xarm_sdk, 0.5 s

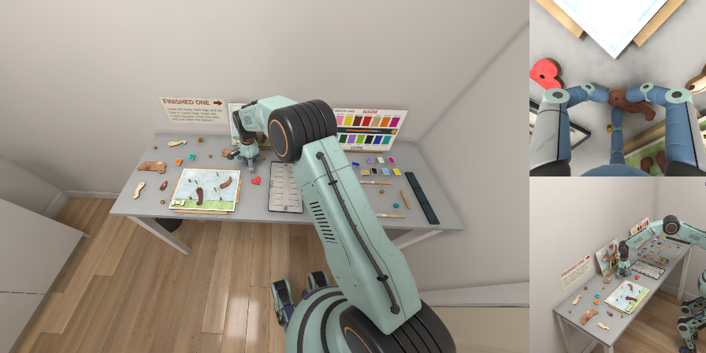R 588 151 9, 0 0 -100, 100 -3 0, 27, tips 0 -22 132, 19 10 133, -19 10 133. Base. Camera 46 195 665, 57 -12 -81, -21 -98 0
arm.set_servo_cartesian([588.0, 151.2, 9.5, 179.9, -0.1, 88.5])
arm.set_gripper_position(164)
arm.move_thumb(0.0, -22.2, 132.0)
arm.move_index(19.2, 10.0, 133.2)
arm.move_middle(-18.9, 9.9, 132.6)
base.move(0.0, 0.0, 0.0)

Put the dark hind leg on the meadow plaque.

arm.set_servo_cartesian([581.1, 160.2, 63.7, 179.8, 0.1, 98.0])
arm.set_gripper_position(73)
arm.move_thumb(0.0, -21.7, 131.9)
arm.move_index(15.5, 9.1, 131.4)
arm.move_middle(-14.9, 9.1, 130.4)
